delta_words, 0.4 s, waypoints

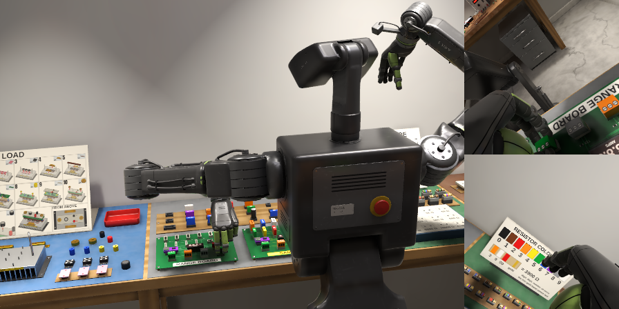R 465 284 1494, 0 100 0, -13 0 99, 96, tips 15 -12 123, 21 106 124, 4 106 125, -13 107 122, -28 104 102. L -70 722 1316, -1 100 -1, -15 1 99, 8, tips 15 -35 123, 22 -58 125, 4 -59 124, -10 -43 56, -22 -42 51. Base. Camera 753, -1 31 95, 100 5 0

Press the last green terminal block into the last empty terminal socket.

R right 1 tipaway 0t500500500 L right 1 down 12 tipaway 0 close 8t506460478i497523490m502518490r500500500l501501500 B500501500
